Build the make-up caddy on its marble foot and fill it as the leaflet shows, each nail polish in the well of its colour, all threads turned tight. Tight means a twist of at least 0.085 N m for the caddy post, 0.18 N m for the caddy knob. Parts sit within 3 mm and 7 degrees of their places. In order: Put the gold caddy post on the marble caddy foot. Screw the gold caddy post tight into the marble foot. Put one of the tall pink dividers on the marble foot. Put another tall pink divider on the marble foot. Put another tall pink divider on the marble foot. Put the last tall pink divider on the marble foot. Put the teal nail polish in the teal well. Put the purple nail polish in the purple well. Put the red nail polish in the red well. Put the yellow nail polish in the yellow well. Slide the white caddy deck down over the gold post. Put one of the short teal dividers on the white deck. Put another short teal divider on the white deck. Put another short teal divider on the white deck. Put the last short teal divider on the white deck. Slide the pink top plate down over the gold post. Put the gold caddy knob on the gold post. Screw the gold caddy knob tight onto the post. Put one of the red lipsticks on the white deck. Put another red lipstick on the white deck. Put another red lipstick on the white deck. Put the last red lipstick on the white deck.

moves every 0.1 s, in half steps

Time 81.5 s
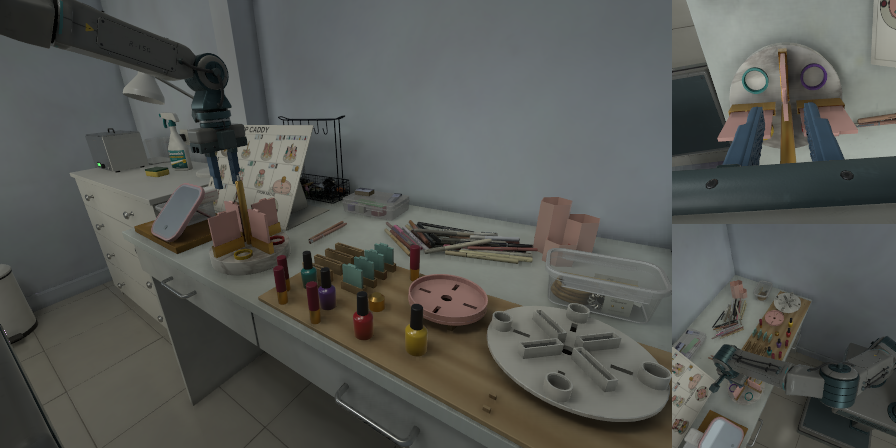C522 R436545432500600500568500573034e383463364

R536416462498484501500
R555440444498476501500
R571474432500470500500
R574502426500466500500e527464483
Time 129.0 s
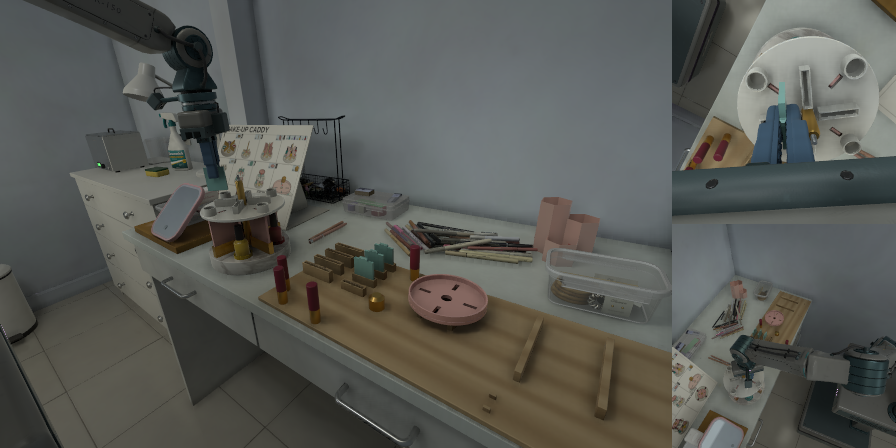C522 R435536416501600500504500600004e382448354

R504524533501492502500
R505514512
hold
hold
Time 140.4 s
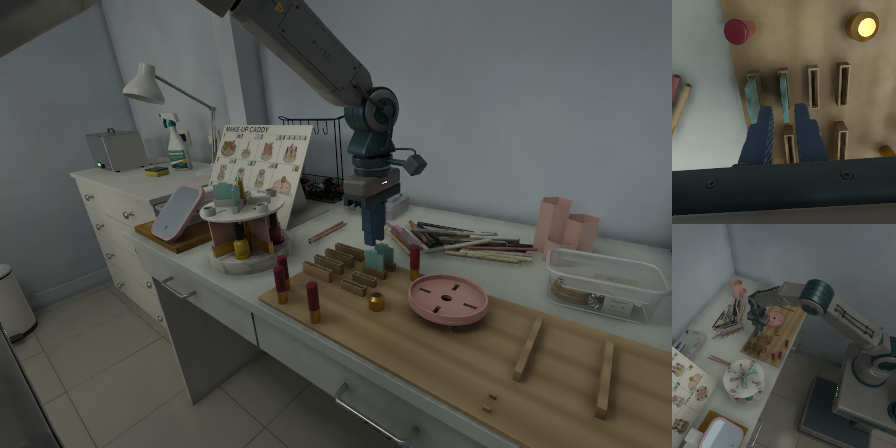C522 R514566389500600500434500425018e453455352

hold
R498522501
R498544501500498497500
R498554501
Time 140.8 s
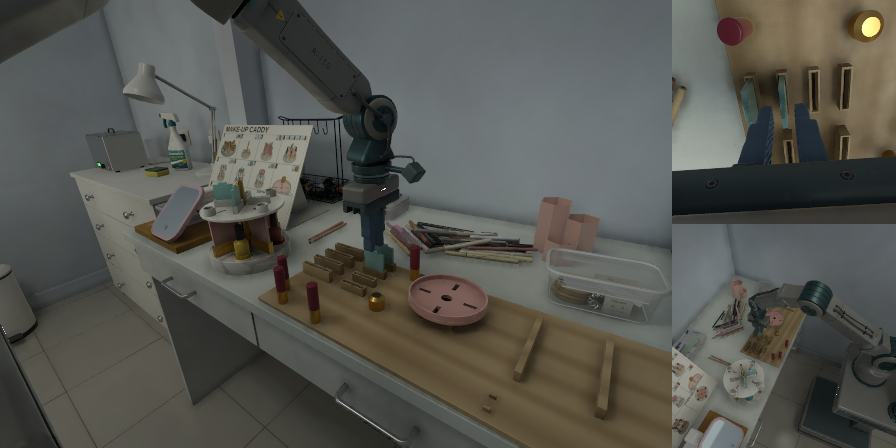C522 R514569389500600500434500425018e454458353

R500546500500500500500
R500528500
R500510500
hold
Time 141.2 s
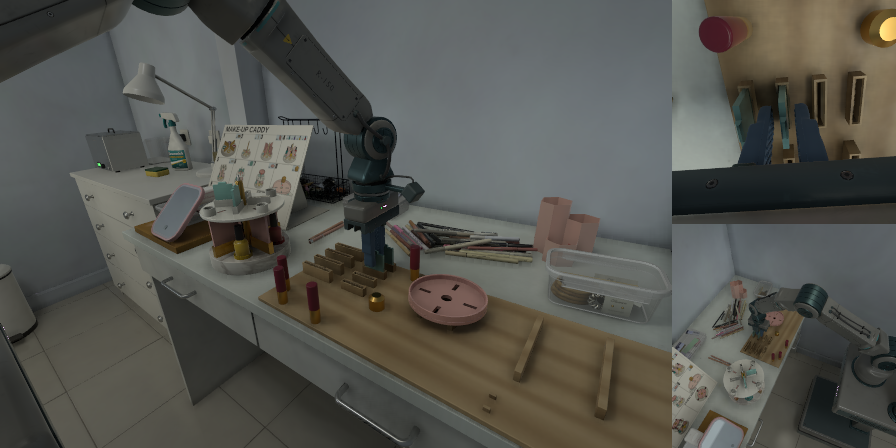C522 R514577389500600500435500424018e456461354

hold
R500500500500500500482
hold
hold
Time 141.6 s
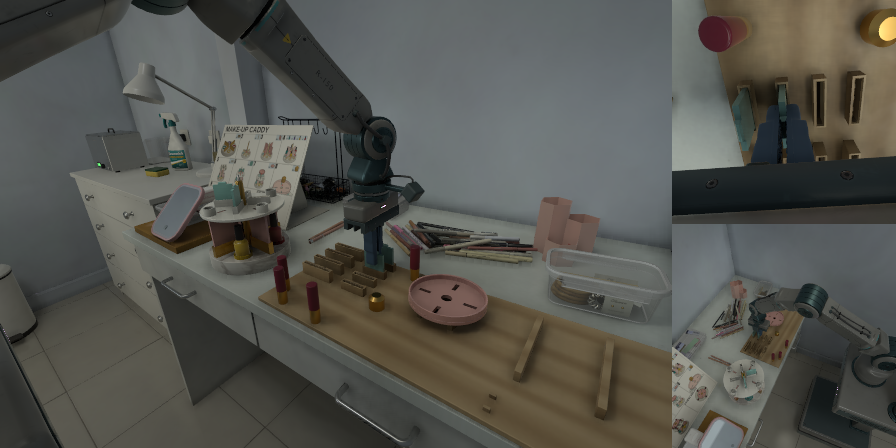C522 R514577389500600500435500424004e456461354

hold
R500496500e493500504
R500480500
R500460500
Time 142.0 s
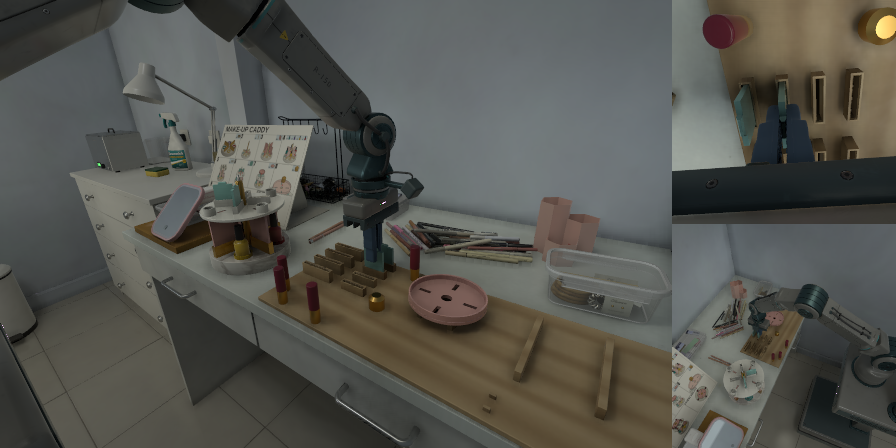C522 R514574389500600500435500424004e455461354

R497438500500498500500
R489424506500496500500
R471412516500490500500
R453410525500484500500
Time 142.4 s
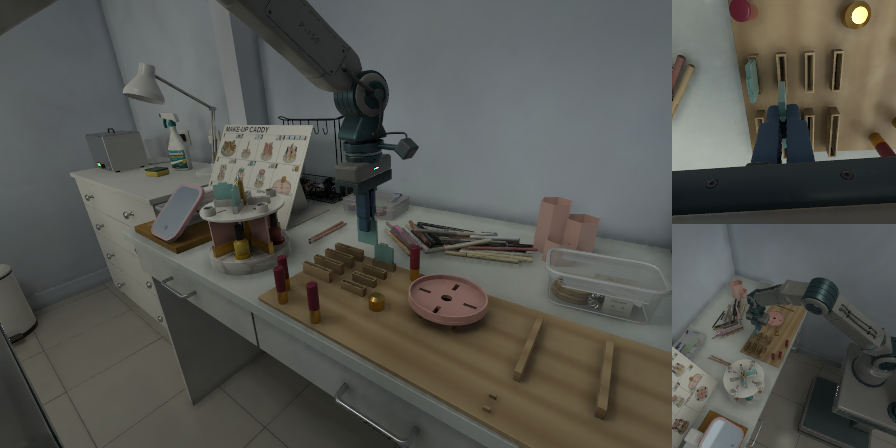C522 R511560391501600500438501422004e450451351

R434424536500478500500e444454492
R419440546498474501500
R410456551498470501500
R407464551500468500500
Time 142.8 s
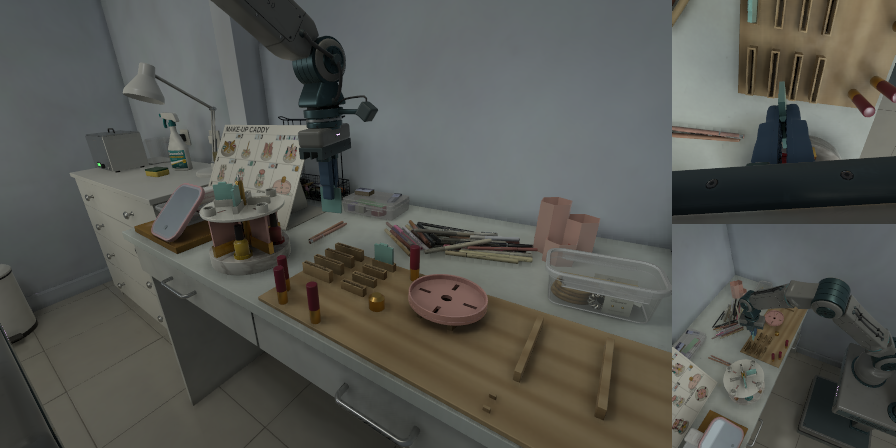C522 R493545401500600500456500410004e438443349

R405468552500466500500
R405468555500466500500
R405472555500466500500e451490504
R404476553500468500500
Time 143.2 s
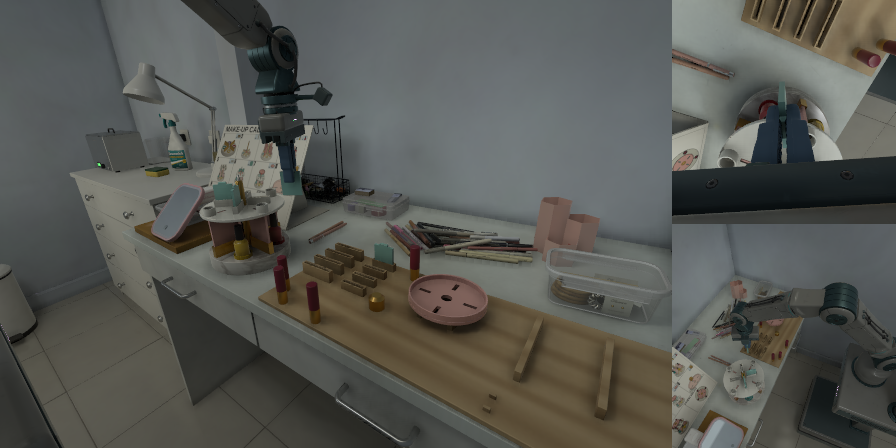C522 R472539413501600500479501402004e428439349

R404482553500468500500
R409492549500468500500
R429508540500476500500
R453522525500484500500
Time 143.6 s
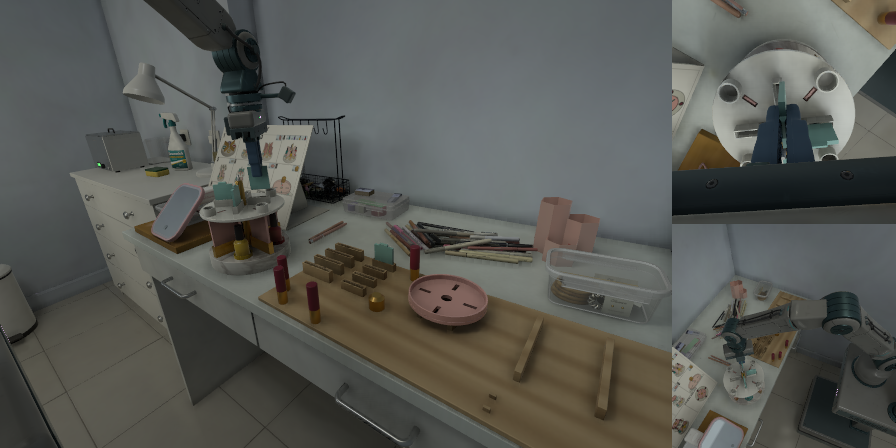C522 R455539422501600500499500400004e421439351

R479518512
R495506504
hold
hold
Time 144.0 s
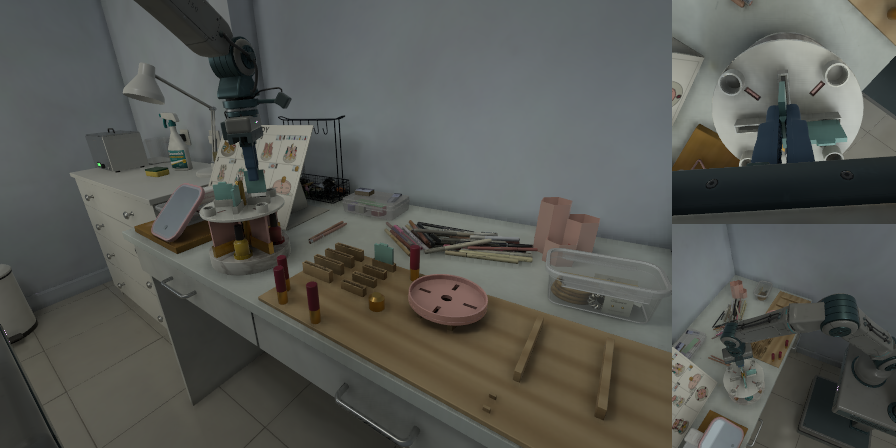C522 R454540423501600500501500400004e420441352

R502514499
R503528497
R503534500
R500530500
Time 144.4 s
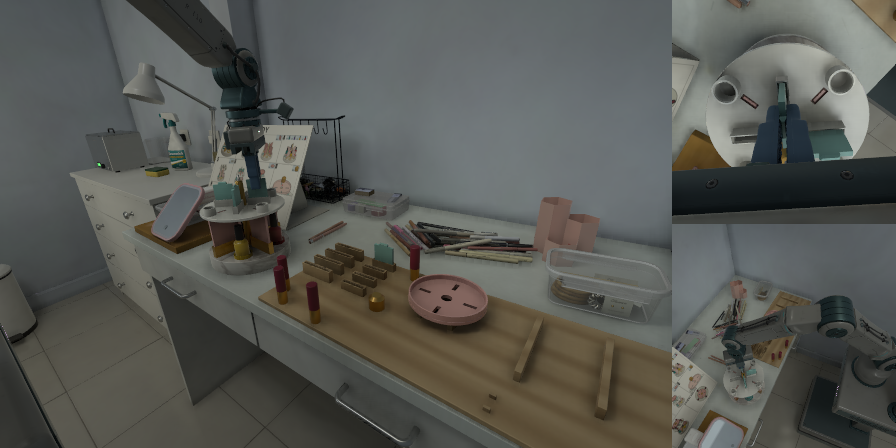C522 R454546423501600500501500400004e421442354

R500518500e495510509
hold
hold
R502504499499500498514
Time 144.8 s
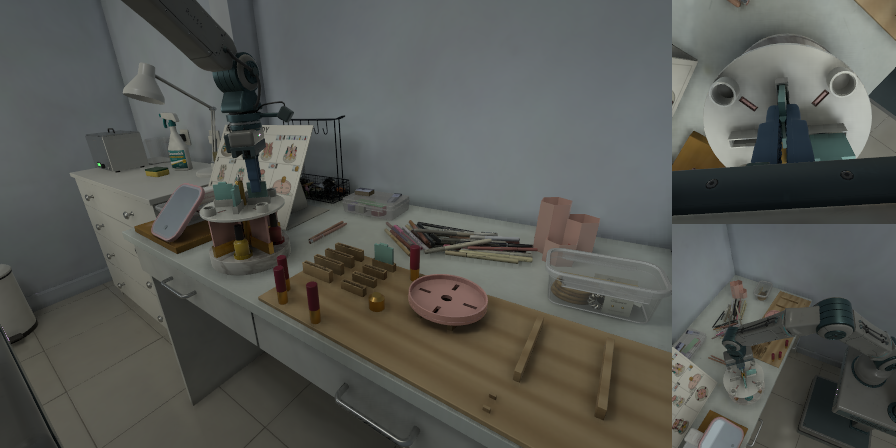C522 R454547423501600500501500400007e421443355

hold
hold
R500500500500500500500
R500496500
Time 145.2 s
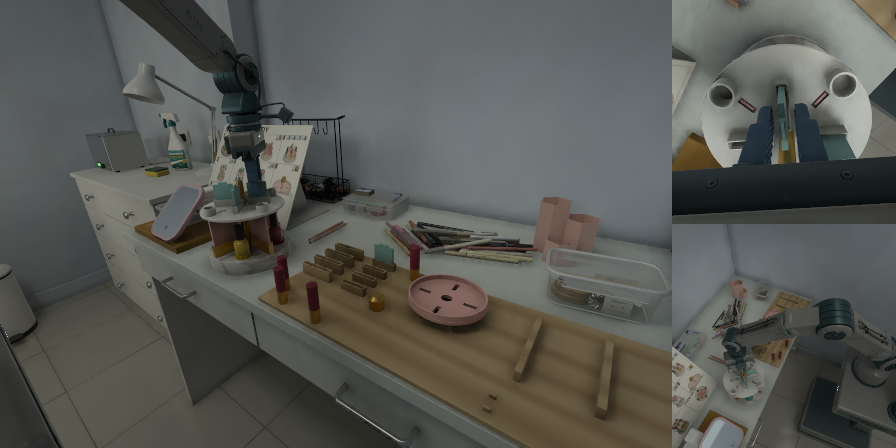C522 R454547423501600500501500400018e420444355

R500480500
R502458499
R512440493500504500500
R528436490500510500500
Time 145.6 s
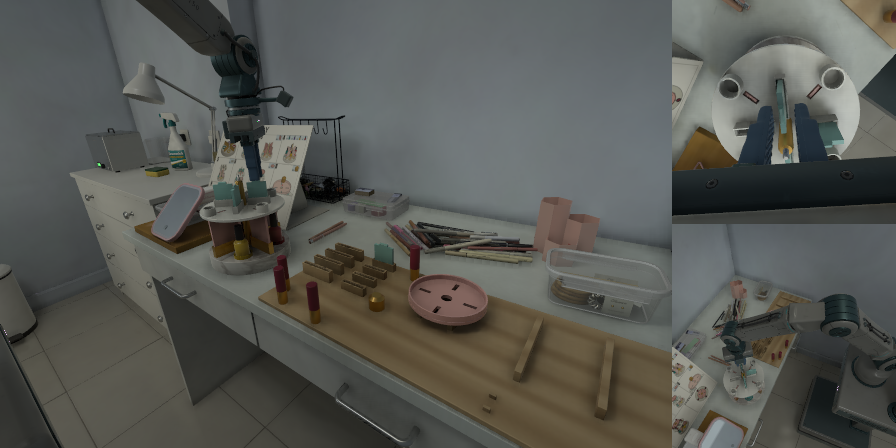C522 R456538422501600500499500400018e420441352

R556456477500518500500
R580484465500526500500
R595512461501530502500
R599528460501530502500e542516507
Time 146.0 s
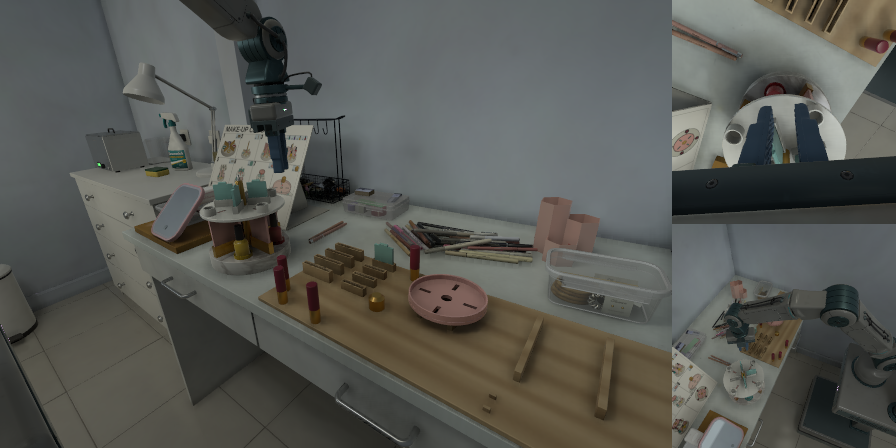C522 R470535416501600500483500401018e427439349

R601540459500532500500
R596542460500532500500
R598542458500532500500
R598544458500530500500
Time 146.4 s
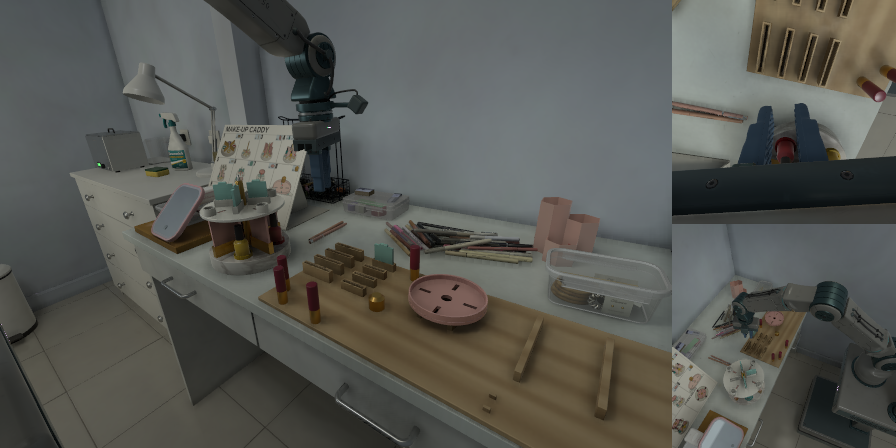C522 R491544407500600500461500408018e437444351

R595548461500530500500
R593552462500530500500e553544511
R590558462500528500500e554552512
R580564465500526500500
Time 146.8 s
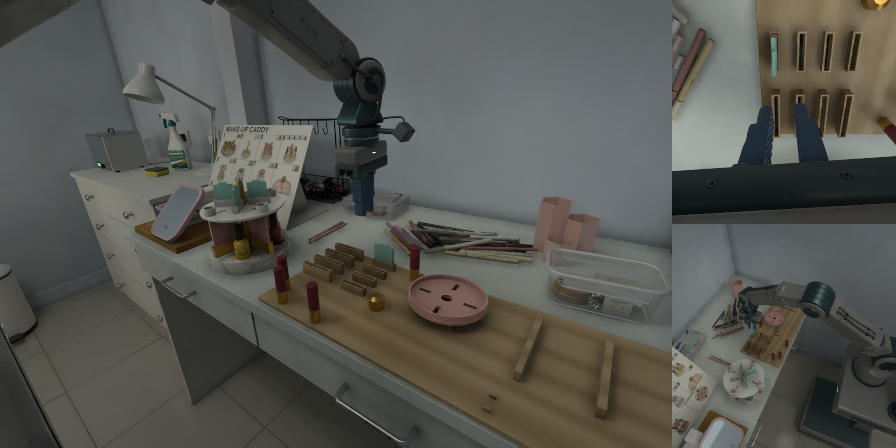C522 R511555399500600500442500419018e449454353

R559564474502518499500
R535554486502512499500
R513532494
hold
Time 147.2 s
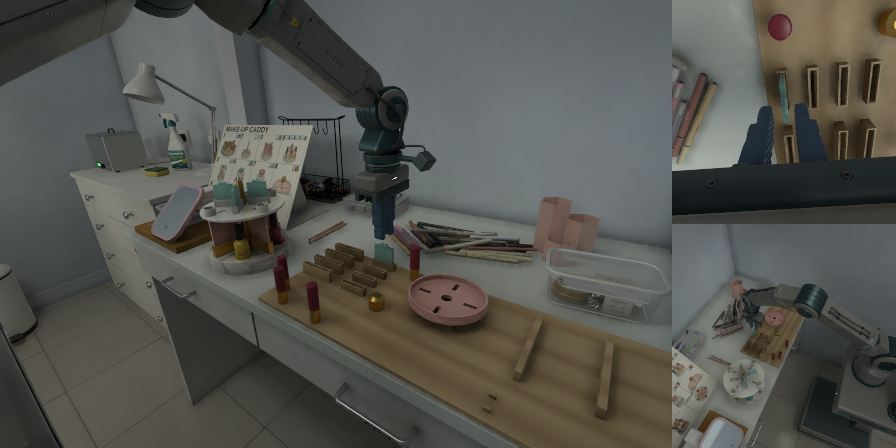C522 R520566395500600500434500425018e456462354

hold
hold
R500520503
R500542503500498500500
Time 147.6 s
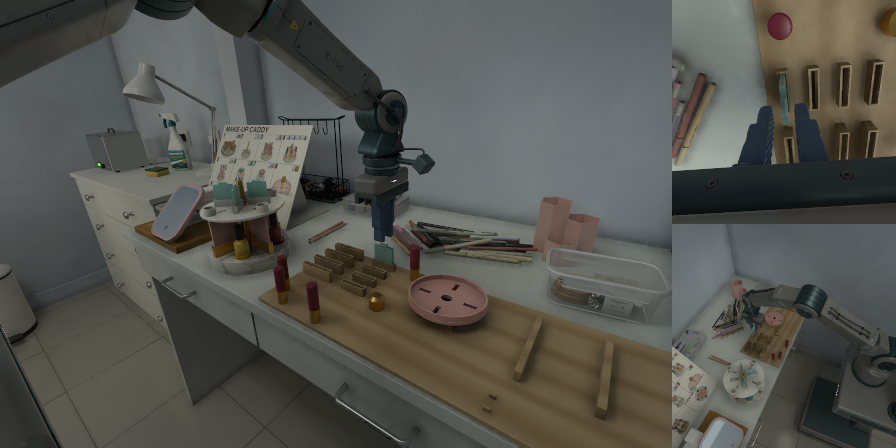C522 R519567396500600500434500425018e456462354

R500552503
R498546501
R500528500
hold
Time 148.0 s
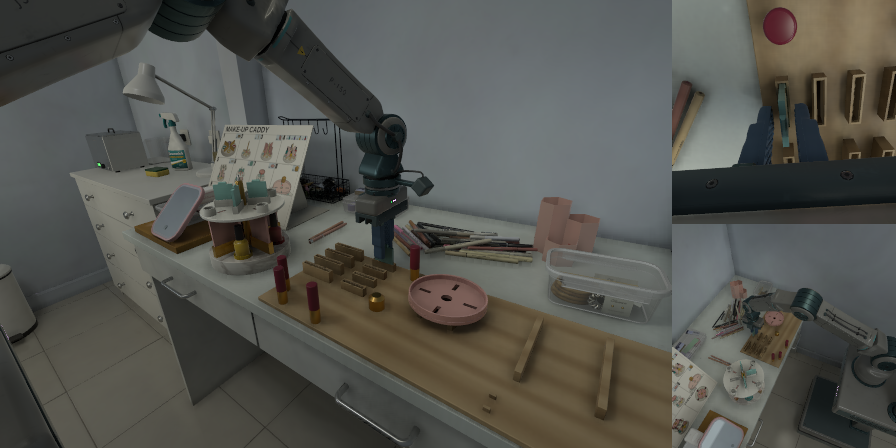C522 R519577396500600500435500424018e459468356

hold
hold
R500500500500500500482
hold
hold
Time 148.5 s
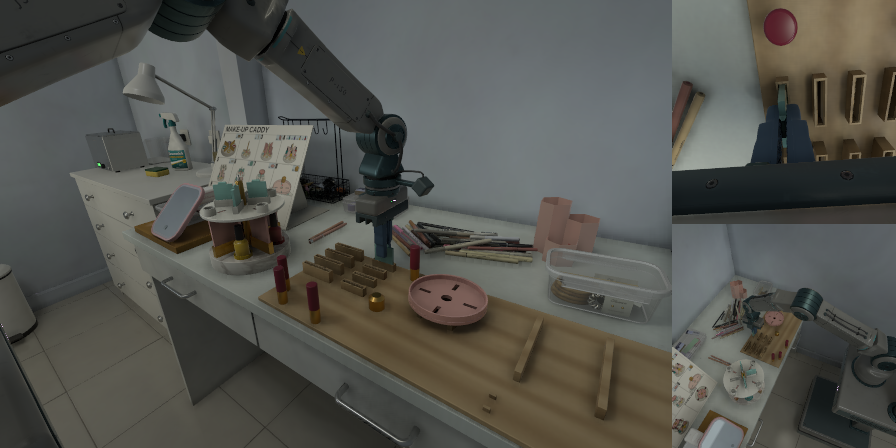C522 R519576396500600500435500424004e459468356

hold
R500490500
R500472500
R498450501
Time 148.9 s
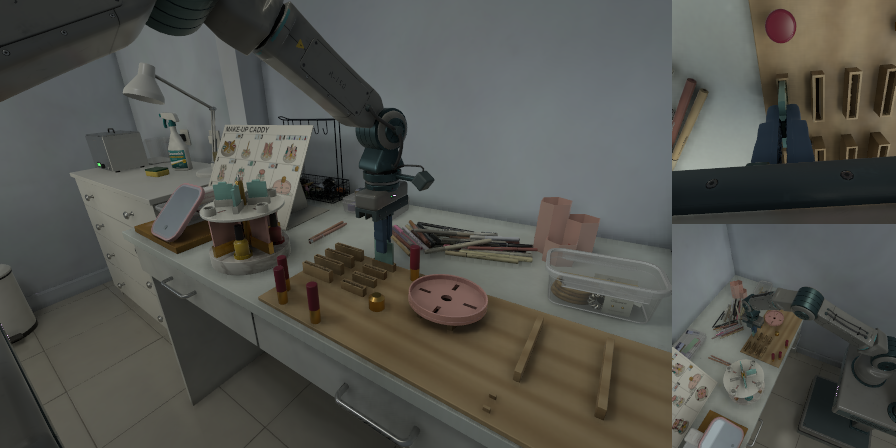C522 R519573396500600500435500424004e458466356

R495434507500502500500e478466495
R481426518500508500500
R462424536500514500500
R448428550500520500500
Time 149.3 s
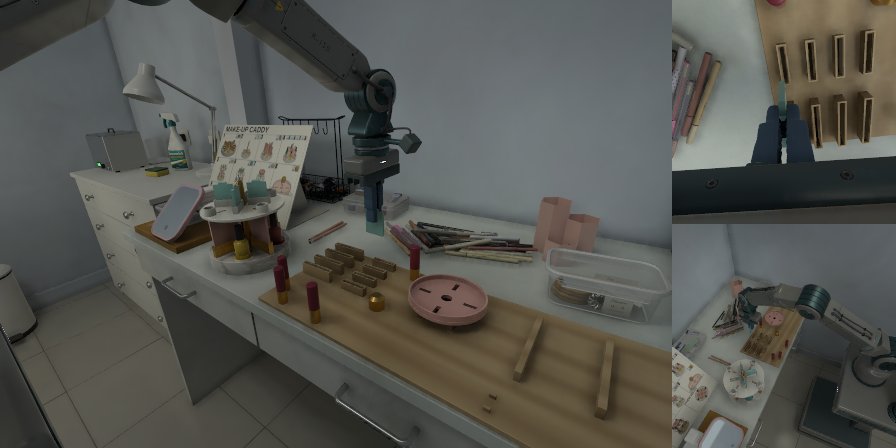C522 R514557401500600500429501429004e452459355

R437438562500522500500
R431450567498524501500
R427456568500526500500e447498523
R425462567500528500500e445502522
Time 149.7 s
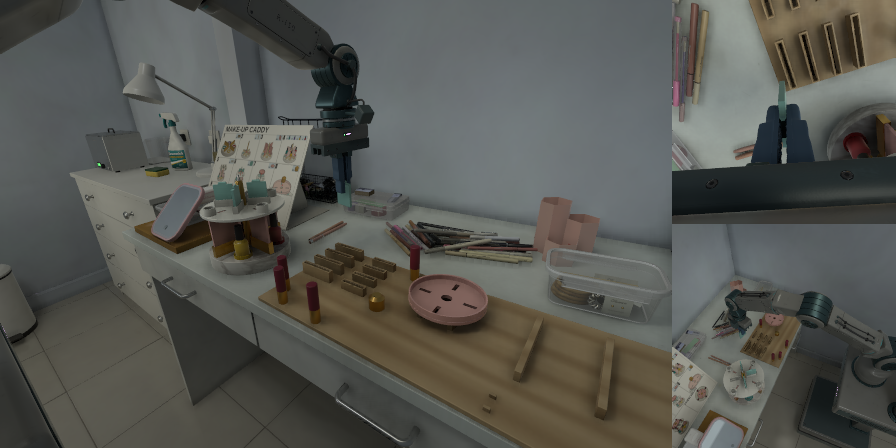C522 R501547414500600500419500442004e441456358

R420468566500528500500e450504521
R417472563501528502500e451504519
R413474561501528502500
R412476557500528500500
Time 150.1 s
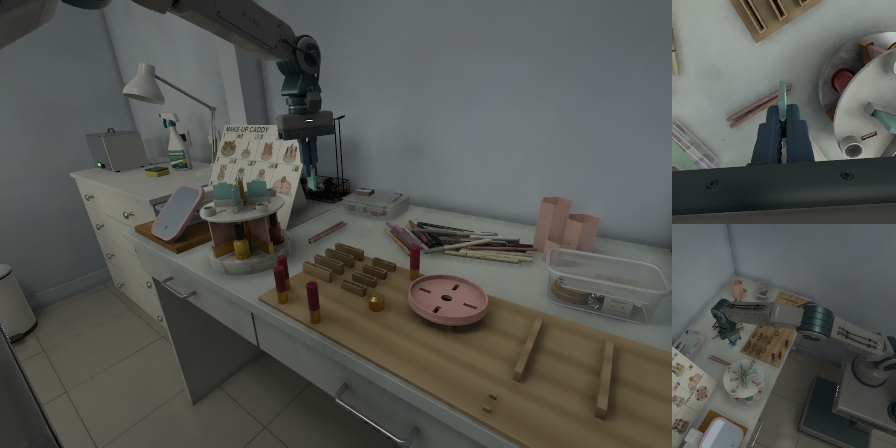C522 R482540429500600500407500462004e430456362

R408478552500528500500
R403480543500528500500
R399482531501528502500
R396488513501528502500
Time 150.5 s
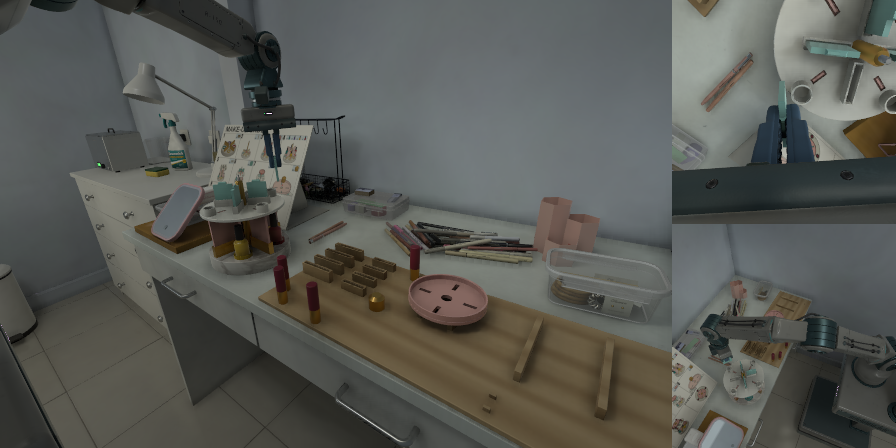C522 R461537437500600500402500482004e419456364

R399496490500528500500e423470485
R414508477500524500500e429472483
R443522475500516500500
R473526480498510501500
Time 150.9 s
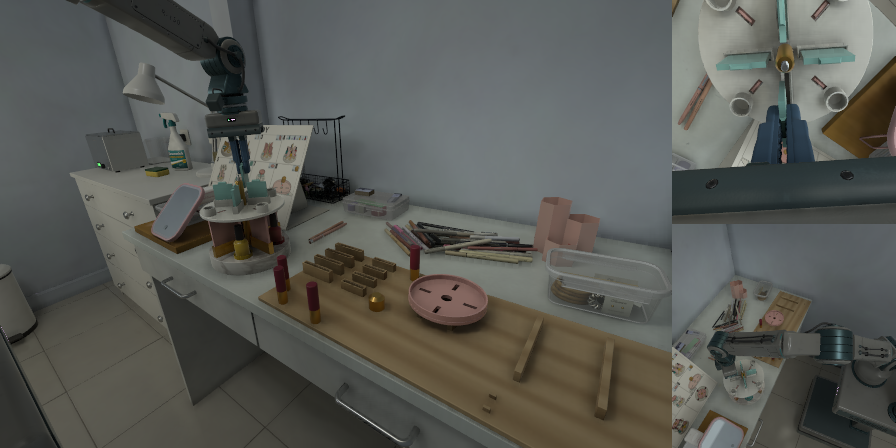C522 R446538434501600500400501497004e405450361

hold
hold
hold
hold
R502514499
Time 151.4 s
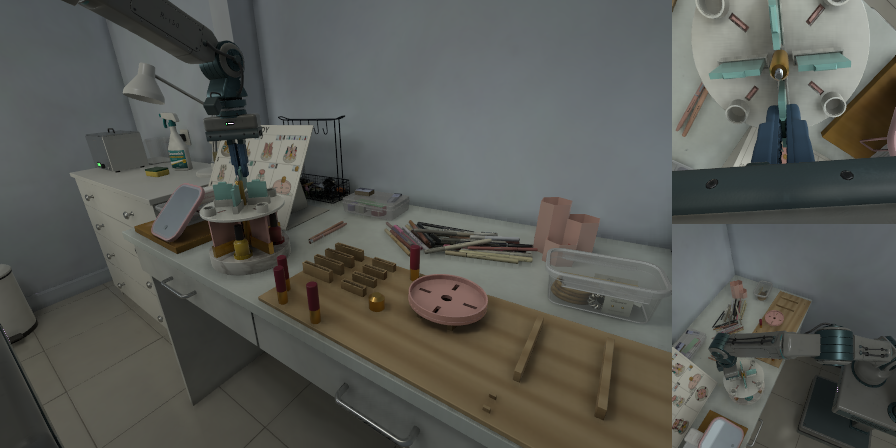C522 R445540432500600500400500499004e404450361

R502528499
R500534500
R500530500502500499500
R500518500
